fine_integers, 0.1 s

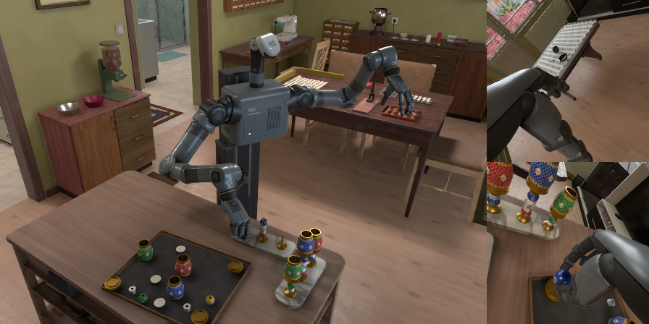R 532 -341 143, 0 1 -100, 100 -1 0, 10, tips 16 27 123, 25 62 125, 6 44 64, -13 42 57. L 422 462 445, 0 0 -100, -100 0 0, 96, tips 17 13 122, 29 -106 123, 6 -107 125, -18 -107 121. Camera 1442 -857 1020, -76 43 -49, 49 87 2
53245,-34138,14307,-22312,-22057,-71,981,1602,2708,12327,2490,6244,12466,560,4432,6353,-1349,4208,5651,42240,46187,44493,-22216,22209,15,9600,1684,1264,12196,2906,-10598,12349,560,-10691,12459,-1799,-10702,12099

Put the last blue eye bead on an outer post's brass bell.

53801,-28652,14596,-22408,-21959,-70,0,1923,4117,11996,2391,4852,11973,560,4434,6343,-1336,4212,5642,42242,46214,44479,-22218,22217,4,9600,1684,1264,12196,2906,-10598,12349,560,-10691,12459,-1799,-10702,12099
